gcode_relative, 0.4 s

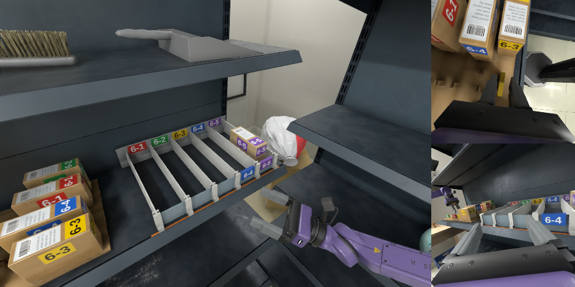R 472 -119 967, 40 90 15, 91 -41 1, 94. L 290 480 984, 26 -42 -87, -85 -53 0, 28. Base. Head 0 34. Camera 138 0 1398, 82 0 -57, 0 -100 0

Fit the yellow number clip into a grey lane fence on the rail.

T1 G91 G1 X0.0 Y0.0 Z0.0 A0.0 B0.0 C0.0 S94.0
T2 G91 G1 X0.0 Y0.0 Z-30.7
